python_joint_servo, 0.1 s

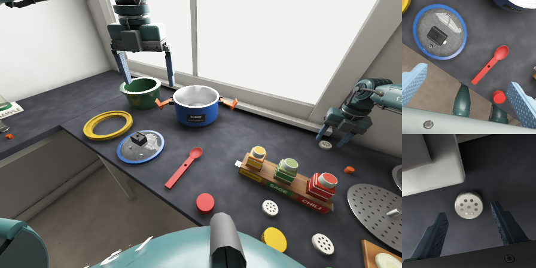R joints 97 45 -115 52 -72 77 -151, 577 -431 35, 0 1 -100, -43 -90 -1, 60. L joints 129 35 -110 84 -60 97 -135, 484 193 280, 0 0 -100, 0 -100 0, 110. Torso joints 307. Base. Camera 112 10 441, 73 9 -67, 12 -99 0
right.servo_j([1.697, 0.781, -2.015, 0.903, -1.265, 1.350, -2.632])
right.gripper.move(0.060)
left.servo_j([2.246, 0.608, -1.927, 1.459, -1.039, 1.689, -2.357])
left.gripper.move(0.110)
torso.move(0.307)
base.move(0.000, 0.000, 0.000)

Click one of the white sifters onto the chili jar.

right.servo_j([1.688, 0.774, -2.013, 0.890, -1.263, 1.347, -2.639])
right.gripper.move(0.054)
